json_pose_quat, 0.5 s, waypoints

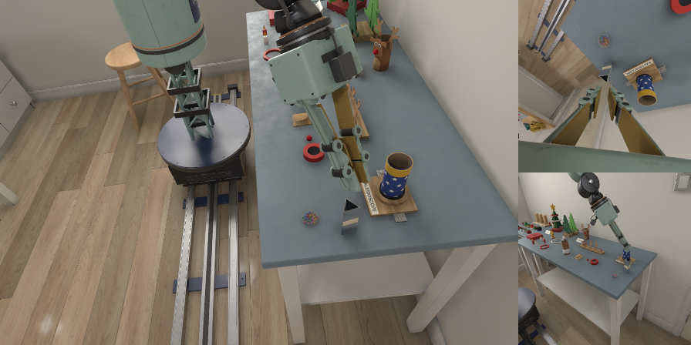R 513 -917 158, 26 -47 -84, 72 67 -15, 19. Base. Camera 390 -1289 628, -7 65 -75, 99 -4 -14
{"arm": {"position": [0.513, -0.917, 0.158], "rotation": [0.219, 0.365, 0.888, -0.177], "gripper": 0.019}, "base": [0.000, 0.000, 0.000]}

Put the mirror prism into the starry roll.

{"arm": {"position": [0.490, -0.926, 0.150], "rotation": [0.321, 0.357, 0.867, -0.134]}}
